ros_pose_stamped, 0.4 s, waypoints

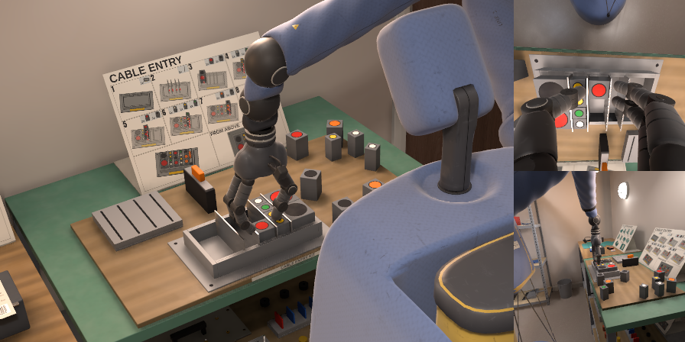R 620 28 980, 0 5 -100, -5 100 5, 46, tips 0 -35 177, 15 34 178, -15 34 178. Camera -682 598 1972, 78 -34 -53, -44 -90 -7
pose: {position: {x: 0.6199, y: 0.0283, z: 0.9802}, orientation: {x: -0.023, y: 0.999, z: 0.027, w: 0.002}}
gripper: {position: 0.0461}
thumb: {thumb_x: 0.0000, thumb_y: -0.0350, thumb_z: 0.1765}
index: {index_x: 0.0152, index_y: 0.0336, index_z: 0.1783}
middle: {middle_x: -0.0152, middle_y: 0.0336, middle_z: 0.1780}

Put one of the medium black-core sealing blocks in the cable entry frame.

pose: {position: {x: 0.6182, y: 0.0024, z: 0.9881}, orientation: {x: -0.023, y: 0.999, z: 0.027, w: 0.002}}
gripper: {position: 0.0500}
thumb: {thumb_x: 0.0000, thumb_y: -0.0371, thumb_z: 0.1766}
index: {index_x: 0.0152, index_y: 0.0356, index_z: 0.1783}
middle: {middle_x: -0.0152, middle_y: 0.0356, middle_z: 0.1780}
